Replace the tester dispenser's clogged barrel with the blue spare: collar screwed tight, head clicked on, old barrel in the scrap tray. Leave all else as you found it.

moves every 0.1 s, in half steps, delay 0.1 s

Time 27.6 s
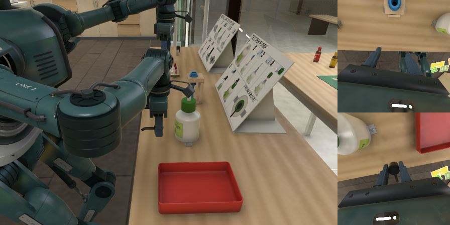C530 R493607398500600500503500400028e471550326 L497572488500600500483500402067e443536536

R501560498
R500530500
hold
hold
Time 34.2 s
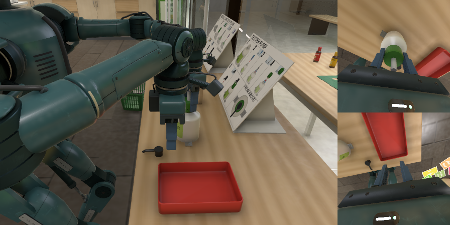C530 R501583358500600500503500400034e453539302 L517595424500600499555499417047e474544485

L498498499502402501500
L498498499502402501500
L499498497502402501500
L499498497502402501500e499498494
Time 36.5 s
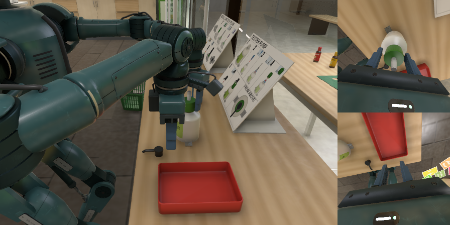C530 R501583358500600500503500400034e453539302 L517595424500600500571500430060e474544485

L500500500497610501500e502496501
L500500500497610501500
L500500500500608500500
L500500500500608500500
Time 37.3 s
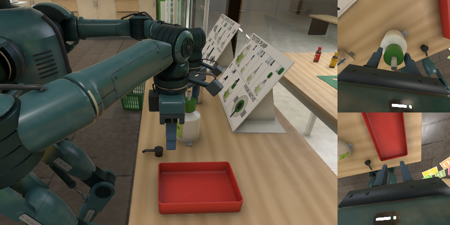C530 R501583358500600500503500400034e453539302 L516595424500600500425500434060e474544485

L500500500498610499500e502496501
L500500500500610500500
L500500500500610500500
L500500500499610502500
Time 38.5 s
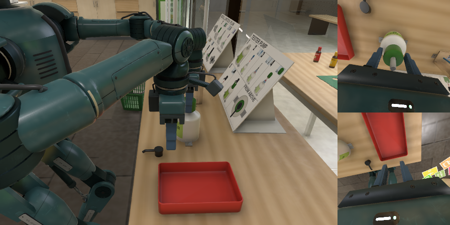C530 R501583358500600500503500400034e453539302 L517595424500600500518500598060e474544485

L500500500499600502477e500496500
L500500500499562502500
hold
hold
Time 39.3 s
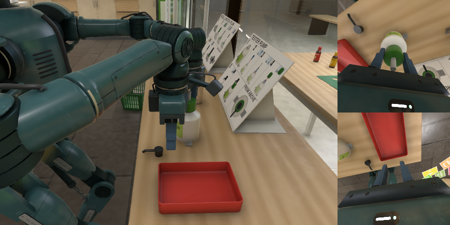C530 R501583358500600500503500400034e453539301 L516595424500600500551500586048e474544485

L502500501503390499500
L502500501503390499500
L502500501503390499500e501496498
L501500503503390499500
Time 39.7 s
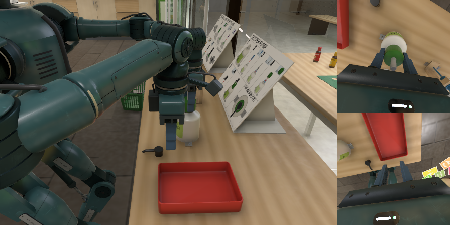C530 R501583358500600500503500400034e453539301 L516595424500600499472501596047e474544485

L501500503504390501500
L501500503504390501500e502498497
L501500503504390501500
L501500503503390502500
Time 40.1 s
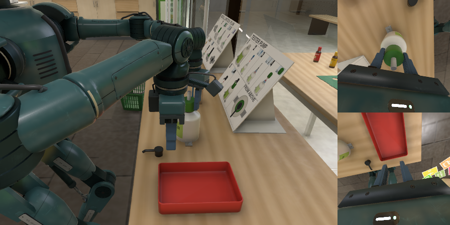C530 R501583358500600500503500400034e453539301 L517595424501600499410501544047e474544486

L499500504503390502500e502496497
L499500504503390502500
L498500503503390502500
L498500503502390501500e502498497
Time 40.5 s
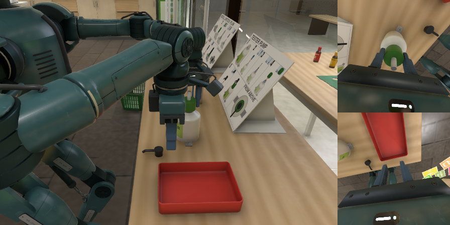C530 R501583358500600500503500400034e453539301 L517595424501600500411501455047e474544485

L498500503502390501500
L498500503502388501500
Re498500499 L498500503502390501500e500498500
L498500503502390501500
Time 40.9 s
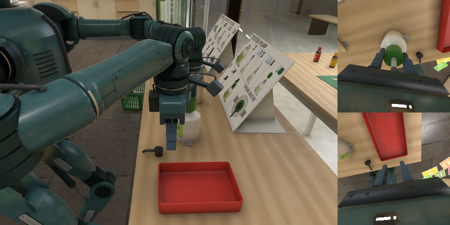C530 R501583358500600500503500400034e453539301 L517595424501600500472500404047e474544485

L496500502502390501500
L496500502502390501500e502500501
L497500501502390501500
L497500501502390501500
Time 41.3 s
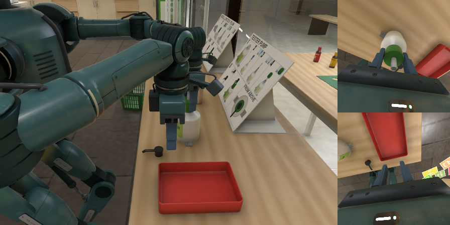C530 R501583358500600500503500400034e453539302 L517595424501600500542499409047e474544485

L497500501502390501500e501496498
Re500504500 L497500501502390501500
L497500501502390501500
L497500501502390501500e498500499
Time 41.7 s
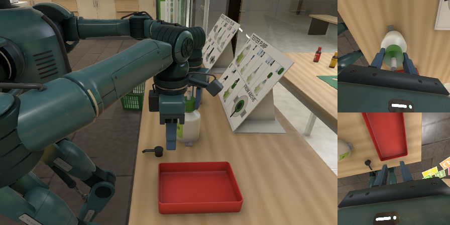C530 R501583358500600500503500400034e453539302 L517594424501600499595499470047e474543485

L497500501502398501500
L498500499502436501500
hold
L500500500501496503500
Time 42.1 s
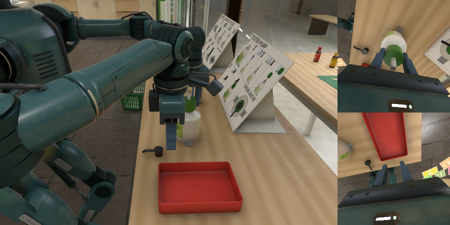C530 R501583358500600500503500400034e453539302 L517594424501600500596499528047e474544485

hold
hold
L500500500501502503513
L500500500501510503500
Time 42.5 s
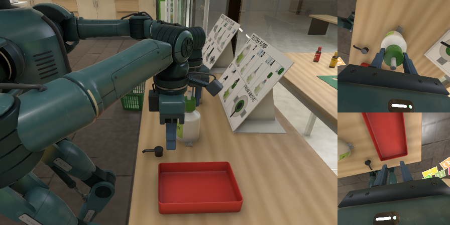C530 R501583358500600500503500400034e453539302 L517594424501600500596499528047e474544485

L500500500499548502500
Re500502500 L498500499499588502500e500494500
L499500502499606502500
L500500500500608500500
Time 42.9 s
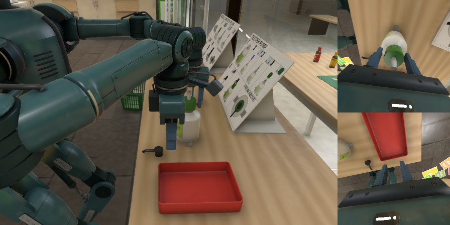C530 R501583358500600500503500400034e453539302 L517594424500600500599500484060e474543485

L500500500499608502500
L500500500499610502500e498498499
L500500500498610499500
L500500500498612499500
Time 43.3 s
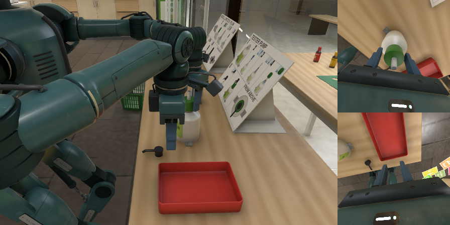C530 R501583358500600500503500400034e453539302 L517594424500600500547500412060e474543485

L500500500499610502500e499496497
L500500500499608502500
L500500500500608500500
L500500500500610500500
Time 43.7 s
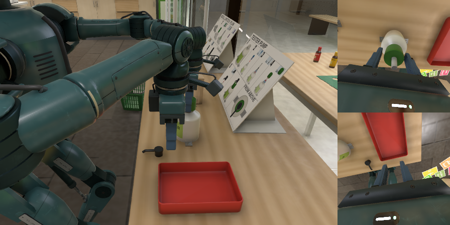C530 R501583358500600500503500400034e453539302 L517594424500600500477500403060e474543485

L500500500499610502500e500500500
L500500500499610502500
L500500500498610499500
L500500500498610499500e502498501
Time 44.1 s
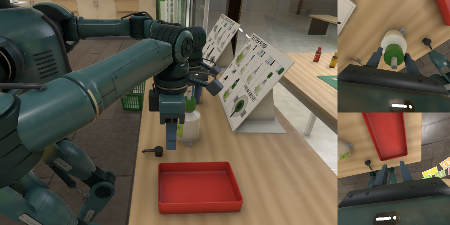C530 R501583358500600500503500400034e453539302 L517594424500600500413500451060e474544485

L500500500499610502500
L500500500499610502500
L500500500500610500500e500498500
L500500500498610499500
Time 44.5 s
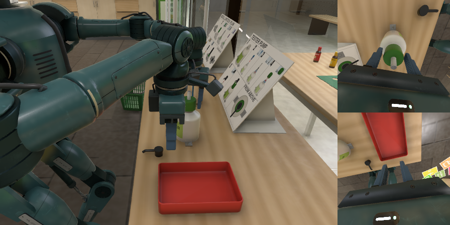C530 R501583358500600500503500400034e453539301 L516594424500600500405500530060e474544485

L500500500497608501500
L500500500499610502500
L500500500500610500500e501496498
L500500500498610499500
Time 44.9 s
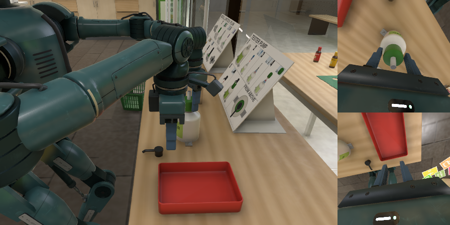C530 R501583358500600500503500400034e453539301 L516594424500600500467500594060e474544485

L500500500497610501500
L500500500499610502500e501498498
L500500500500610500500
L500500500498602499476
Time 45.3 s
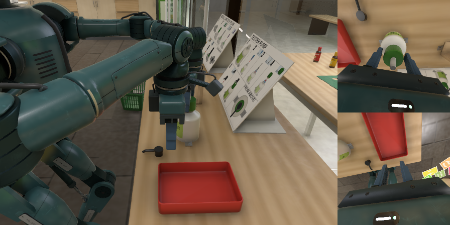C530 R501583358500600500503500400034e453539301 L516594424500600500537500593060e474544485

L500500500500564500500
hold
hold
L500500500500490500500
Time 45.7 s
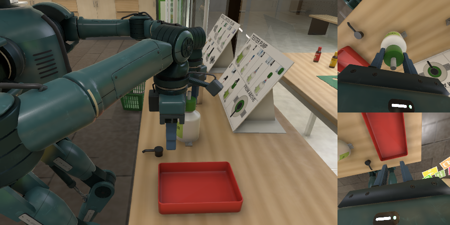C530 R501583358500600500503500400034e453539301 L516594424500600500569500572047e474544485

L500500500500452500500e502496501
L500500500500412500500
L500500500501394498500
Re498500499 L502500501501390498500e500496500
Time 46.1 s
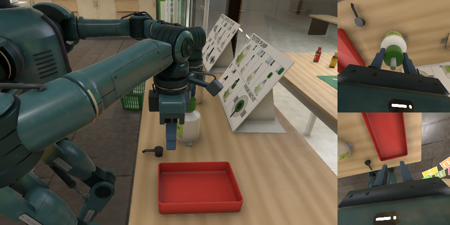C530 R501583358500600500503500400034e453539301 L516594424500600500522500598047e474544485

L502500501503392499500
L502500501503390499500
L502500501503388499500
L501500503503390499500e500496500
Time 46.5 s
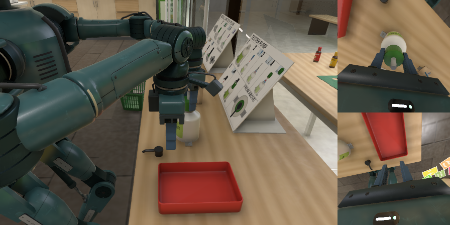C530 R501583358500600500503500400034e453539302 L516594424500600499444501583047e474544485

Re502504501 L501500503504390501500
L501500503504390501500
L499500504504390501500e502496494
L499500504503390502500
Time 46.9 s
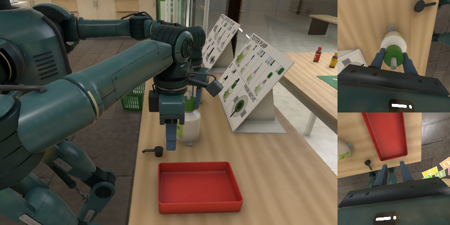C530 R501583358500600500503500400034e453539302 L517594424501600499403501525047e474544485

L499500504503390502500
L498500503503390502500
L498500503502390501500e500498500
L498500503502390501500
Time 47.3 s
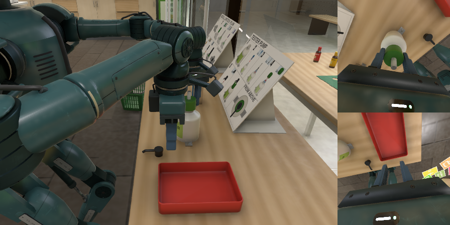C530 R501583358500600500503500400034e453539302 L517594424501600500415501447047e474544485

L498500503502388501500
Re498500499 L498500503502390501500e500496500
L496500502502392501500
L496500502502390501500
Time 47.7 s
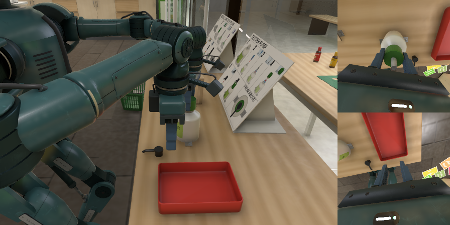C530 R501583358500600500503500400034e453539301 L517594424501600500482500402047e474543485

L496500502502390501500
L496500502502390501500e499498502
L497500501502390501500
L497500501502390501500
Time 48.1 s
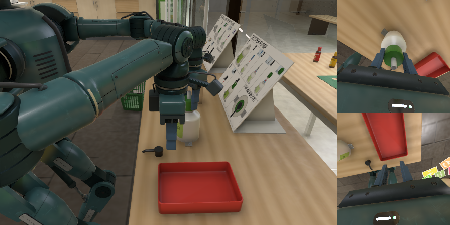C530 R501583358500600500503500400034e453538302 L517594424501600499560499420047e474543485

Re498500499 L497500501503390502500e499496497
Re502508501 L497500501503390502500
L497500501503390502500
L498500499502398501500
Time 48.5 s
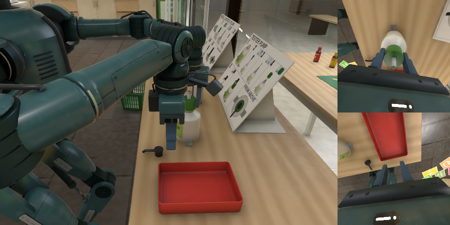C530 R501583358500600500503500400034e453539302 L517594424501600500600499500047e474543486

L498500499502436501500
hold
L498500499501496503500
hold
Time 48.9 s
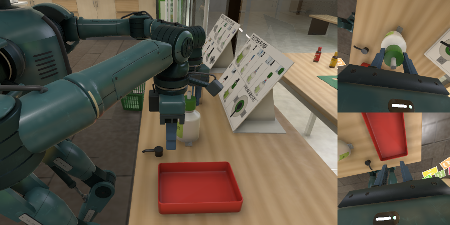C530 R501583358500600500503500400034e453539302 L517594424501600500596499528047e474543485

hold
L498500499501502503513
L498500499501510503500
L500500500499548502500
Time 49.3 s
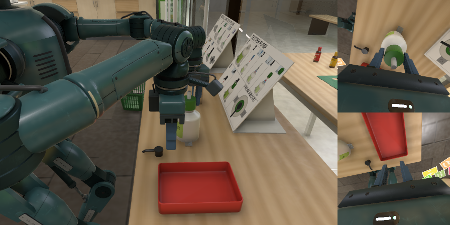C530 R501583358500600500503500400034e453539302 L516594424500600500597500525060e474543485

L502500501499588502500e498498503
L501500503500606500500
L500500500500608500500
L500500500499610502500
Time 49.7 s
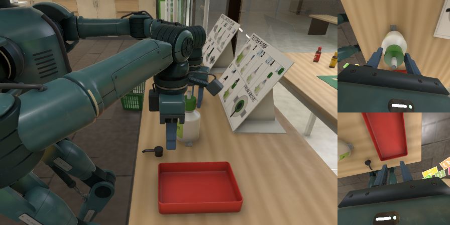C530 R501583358500600500503500400034e453539301 L516594424500600500589500455060e474543485

Re498500499 L500500500499610502500e500496500
L500500500497610501500
L500498500497610501500
L500500500499608502500
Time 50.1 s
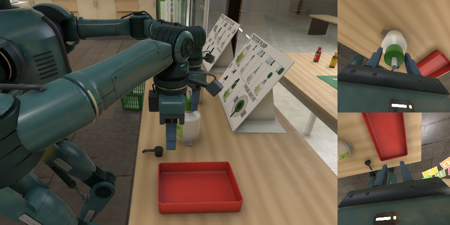C530 R501583358500600500503500400034e453539301 L516594424500600499528500404060e474543485

L500502500500610500500e501496496
L500500500500610500500
L500498500498610499500
L500500500497610501500e502500501
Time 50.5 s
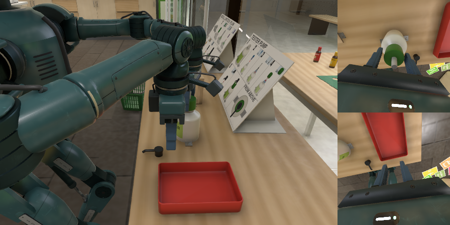C530 R501583358500600500503500400034e453539302 L516594424500600500448500414060e474543485

L500500500499610502500
L500500500500608500500
L500502500500610500500
Re498500499 L500500500500610500500e500496500
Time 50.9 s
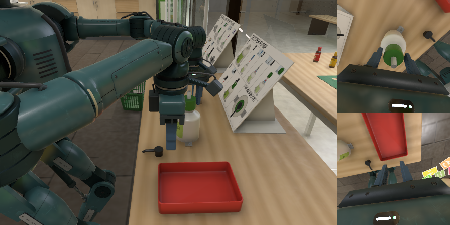C530 R501583358500600500503500400034e453538301 L516594424500600500405500469060e474543485

L500500500499610502500
L500498500499610502500
L500500500497610501500e499498502
L500500500498610499500
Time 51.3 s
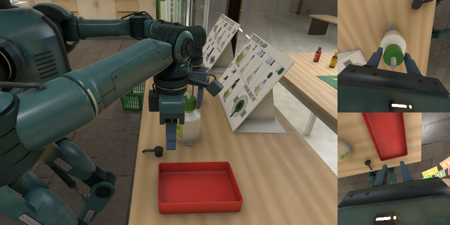C530 R501583358500600500503500400034e453538301 L516594424500600500413500549060e474543485

L500500500498608499500
L500500500499608502500
L502500501499610502500e499496497
L500500500500610500500
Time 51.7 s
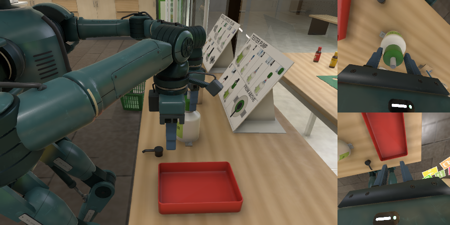C530 R501583358500600500503500400034e453538302 L517594424499600500487500599060e474543485

L500500500498610499500
L498500499497610501500
L500500500499602502477e500498500
Re502504501 L500500500500564500500
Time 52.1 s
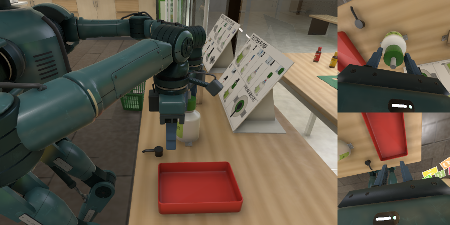C530 R501583358500600500503500400034e453539302 L516594424500600500555500583060e474544485

hold
hold
L500500500500492500500
L500500500500454500500
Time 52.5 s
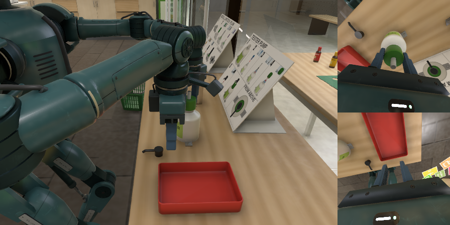C530 R501583358500600500503500400034e453539302 L516594424500600500569500572047e474543485

L500500500500416500500e499498502
L500500500500398500500
L500500500503394499500
Re498500499 L502500501503394499500e501496498
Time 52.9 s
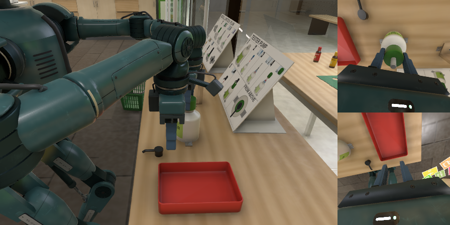C530 R501583358500600500503500400034e453539302 L516594424500600500505500600047e474544485

L502500501503394499500
L501500503503394499500
L501500503503394499500e500498500
L501500503504394501500
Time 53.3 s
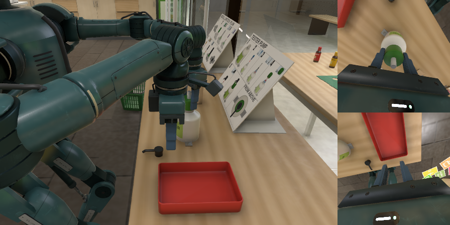C530 R501583358500600500503500400034e453539301 L516593424500600499440501580047e474544485

L501500503504394501500
Re498500499 L499500504503396502500e501496498
L499500504502394501500
L499500504502392501500
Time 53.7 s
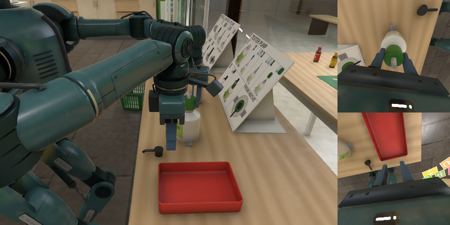C530 R501583358500600500503500400034e453538301 L517593424501600499401501514047e474543485

Re500502500 L498500503502394501500e501496498
L498500503503396502500
L498500503503394502500
L498500503502394501500
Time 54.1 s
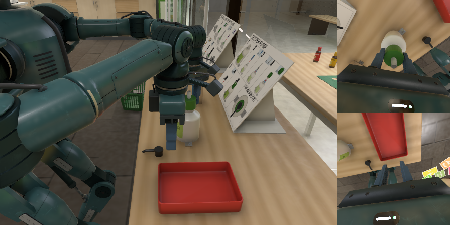C530 R501583358500600500503500400034e453539301 L517593424501600500421500439047e474543485

L498500503502394501500e498498503
L496500502502394501500
L496500502502394501500
L496500502502394501500e500496500
